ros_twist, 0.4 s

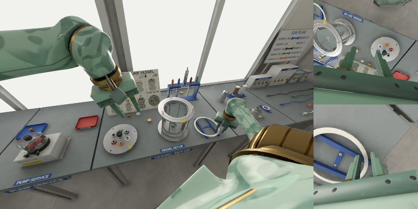R 227 -595 850, 0 0 -100, -91 -41 1, 24. L 386 -110 1158, 0 -24 -97, 26 94 -23, 45. Base. Head -34 42. Camera 126 -47 1411, 62 -41 -67, -55 -83 0

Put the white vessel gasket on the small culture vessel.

right_twist: {linear: {x: -0.001, y: 0.001, z: -0.010}, angular: {x: 0.01, y: 0.00, z: 0.00}}
right_gripper: {position: 0.000}
left_twist: {linear: {x: 0.000, y: 0.000, z: 0.000}, angular: {x: 0.00, y: 0.00, z: 0.00}}
left_gripper: {position: 0.045}
cmd_vel: {linear: {x: 0.000, y: 0.000}, angular: {z: 0.000}}
head: {pan: 0.00, tilt: 0.00}
